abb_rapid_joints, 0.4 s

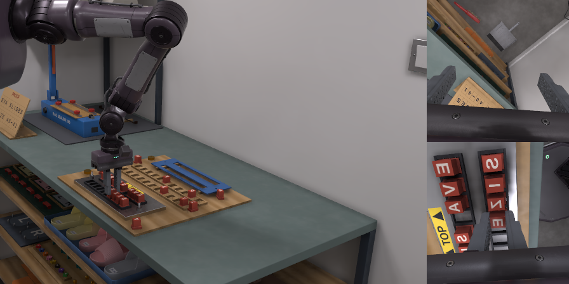R joints 47 98 -109 130 -32 -30 58, 163 -356 51, -1 -1 -100, -72 69 0, 19. L joints -28 130 31 111 -72 30 136, 442 320 364, 0 0 -100, 0 100 0, 110. Torso joints 885. Base. Camera -1256 -801 683, 95 10 -31, 13 -99 5
T_ROB_R: MoveAbsJ [46.7,97.9,-109.4,129.6,-32.4,-29.6,58.1], vmax, fine, tool0;
T_ROB_R: g_MoveTo 18.8;
T_ROB_L: MoveAbsJ [-28.3,130.1,30.5,111.3,-71.9,30.2,136.5], vmax, fine, tool0;
T_ROB_L: g_MoveTo 110.0;
Set_torso [885.3];
Set_base [0.0,0.0,0.0];

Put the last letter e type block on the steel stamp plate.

T_ROB_R: MoveAbsJ [46.4,96.9,-109.6,128.9,-31.7,-29.7,58.1], vmax, fine, tool0;
T_ROB_R: g_MoveTo 30.8;
Set_base [-0.1,0.1,0.0];
